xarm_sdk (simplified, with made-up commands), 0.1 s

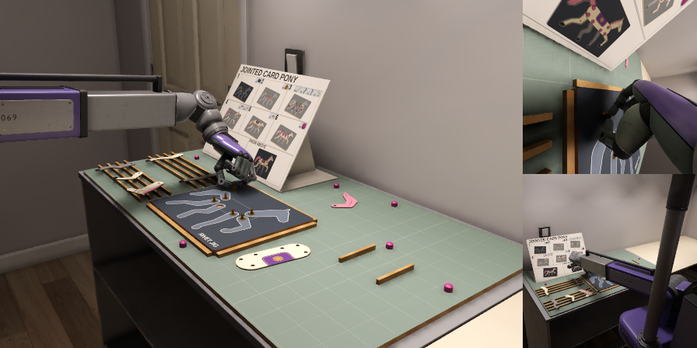R 716 111 26, -31 -41 -86, 79 -61 0, 0, tips 18 36 104, 19 57 103, 7 32 71, -8 28 65, -17 31 56. Base. Camera 326 -932 452, 38 86 -33, 91 -41 0
arm.set_servo_cartesian([715.6, 111.4, 26.5, -179.8, 30.8, 52.6])
arm.set_gripper_position(0)
arm.move_thumb(17.8, 35.9, 104.4)
arm.move_index(19.4, 57.2, 102.8)
arm.move_middle(6.9, 31.7, 70.7)
arm.move_ring(-8.3, 28.0, 65.3)
arm.move_little(-17.0, 31.1, 56.5)
base.move(0.0, 0.0, 0.0)

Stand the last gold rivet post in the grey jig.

arm.set_servo_cartesian([717.2, 113.2, 26.6, -180.0, 16.4, 52.6])
arm.move_thumb(17.9, 38.8, 102.0)
arm.move_index(20.0, 53.6, 101.2)
arm.move_middle(6.8, 32.2, 70.1)
arm.move_ring(-8.3, 29.1, 63.5)
arm.move_little(-16.7, 31.2, 56.8)
base.move(-0.2, 0.2, 0.0)
